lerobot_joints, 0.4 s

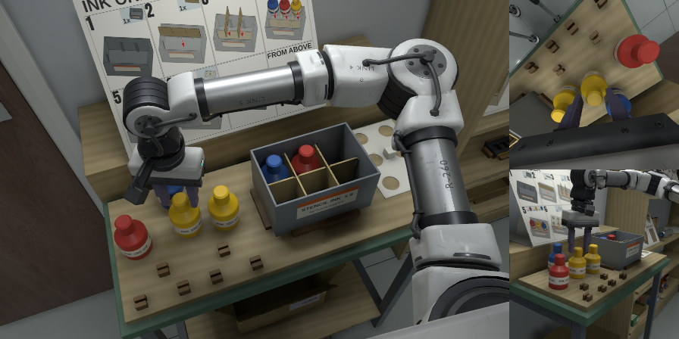R joints 18 104 -87 107 -76 88 -73, 623 283 115, 0 0 -100, 30 95 0, 42. Torso joints 590. Camera 199 205 716, 60 -9 -79, -20 -98 -5
{"j1.pos": 18.5, "j2.pos": 104.0, "j3.pos": -87.2, "j4.pos": 107.3, "j5.pos": -75.8, "j6.pos": 88.2, "j7.pos": -73.4, "grip.pos": 38, "t1.pos": 590.3}

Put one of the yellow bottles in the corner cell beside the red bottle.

{"j1.pos": 18.4, "j2.pos": 103.3, "j3.pos": -88.1, "j4.pos": 107.6, "j5.pos": -76.7, "j6.pos": 87.5, "j7.pos": -73.3, "grip.pos": 2, "t1.pos": 590.4}
